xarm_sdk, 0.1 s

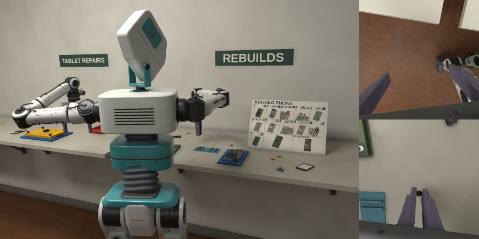R 605 -226 58, 0 0 -100, 92 -39 0, 12. L 269 410 179, 0 0 -100, 0 -100 0, 128. Base. Camera -1264 -326 616, 96 11 -24, 11 -99 -4
right.set_servo_cartesian([605.4, -226.5, 58.1, 179.7, 0.0, 67.1])
right.set_gripper_position(79)
left.set_servo_cartesian([268.9, 410.0, 179.0, 180.0, 0.0, 0.0])
left.set_gripper_position(850)
base.move(0.0, 0.0, 0.0)

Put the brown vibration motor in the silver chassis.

right.set_servo_cartesian([565.8, -258.1, 66.1, 180.2, -0.2, 55.1])
right.set_gripper_position(61)
left.set_servo_cartesian([268.8, 409.6, 179.3, 180.0, 0.0, 0.0])
base.move(0.0, -0.1, 0.0)
